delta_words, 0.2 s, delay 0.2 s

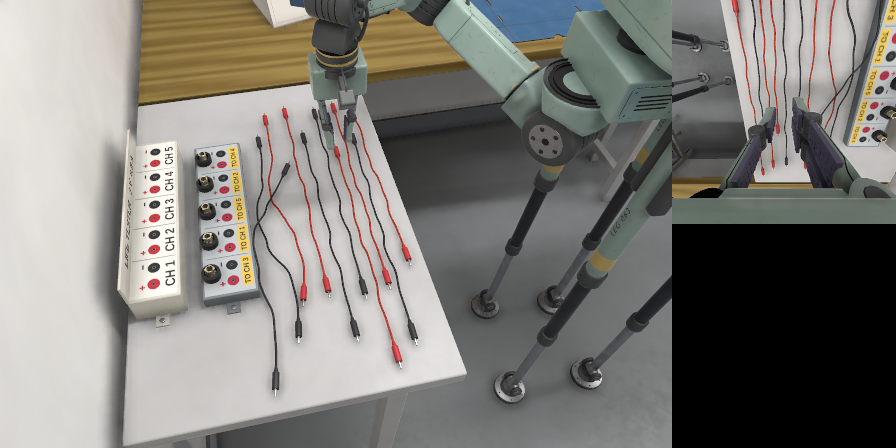R 2 602 669, 1 100 0, -98 1 -18, 20. Base. Camera 772, 0 79 61, 100 0 0

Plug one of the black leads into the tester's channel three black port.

R left 28 up 4 away 22 cw 8 tipleft 1 B500500500
